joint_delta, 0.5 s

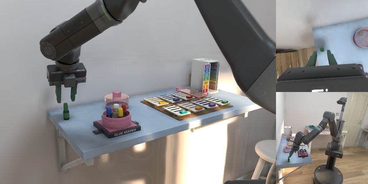R joints 30 50 67 -20 44 -133, 588 -442 83, 17 -37 -91, -91 -41 0, 34. Torso joints 441. Camera 400 375 333, -6 -96 -27, -100 6 1

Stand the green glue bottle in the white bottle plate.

R508535488494476505501
